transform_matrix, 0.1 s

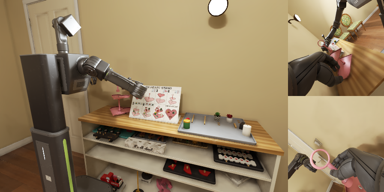R 514 -83 271, -28 96 0, 96 28 -3, 7, tips 13 29 105, 20 49 106, 5 49 105, -8 36 47, -19 35 43. L 503 201 272, 0 -17 -99, 10 98 -17, 20, tips 13 -23 104, 20 -55 105, 6 -55 105, -8 -33 55, -18 -33 50. Base. Camera -618 -829 463, 90 39 -22, 39 -92 -2
right matrix: 0.025 0.960 -0.280 0.514 0.012 0.280 0.960 -0.083 1.000 -0.028 -0.004 0.271; gripper: 0.007; thumb: 0.013 0.029 0.105; index: 0.020 0.049 0.106; middle: 0.005 0.049 0.105; ring: -0.008 0.036 0.047; little: -0.019 0.035 0.043
left matrix: -0.995 0.097 0.003 0.503 0.095 0.981 -0.169 0.201 -0.019 -0.167 -0.986 0.272; gripper: 0.020; thumb: 0.013 -0.023 0.104; index: 0.020 -0.055 0.105; middle: 0.006 -0.055 0.105; ring: -0.008 -0.033 0.055; little: -0.018 -0.033 0.050
base: 0.000 0.000 0.000

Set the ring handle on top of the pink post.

right matrix: 0.027 0.961 -0.277 0.524 0.014 0.277 0.961 -0.082 1.000 -0.029 -0.006 0.260; gripper: 0.000; thumb: 0.015 0.043 0.100; index: 0.019 0.042 0.104; middle: 0.005 0.044 0.103; ring: -0.008 0.035 0.047; little: -0.018 0.035 0.043
left matrix: -0.995 0.097 0.002 0.502 0.095 0.981 -0.169 0.201 -0.019 -0.168 -0.986 0.272; index: 0.020 -0.056 0.105
